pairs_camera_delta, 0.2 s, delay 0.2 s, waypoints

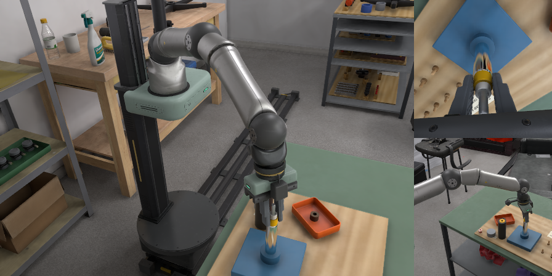R 154 187 846, 12 90 41, 91 -26 31, 23. Base. Camera 801, -5 -84 -54

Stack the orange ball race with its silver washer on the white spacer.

rotation rx=+0.1 ry=-0.2 rz=+0.0 grip=+15 | base forward=+0 left=+0 turn_left=+0.0
